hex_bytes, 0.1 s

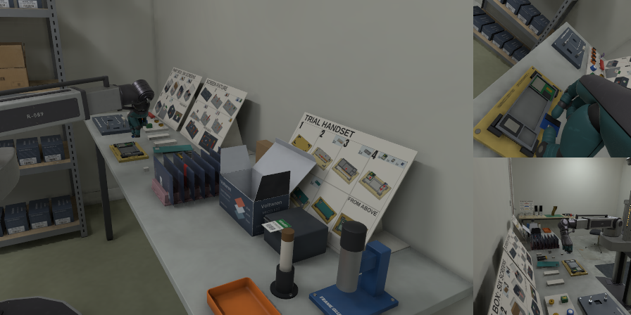R -402 457 1463, 0 100 1, -46 -1 89, 1, tips 17 31 105, 19 61 104, 7 33 75, -8 29 69, -17 31 61. Base. Camera 1345, 1 35 94, 100 -2 0

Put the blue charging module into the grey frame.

8038058B2800800800FFF800800800800800800800800800800800800800800800800800800
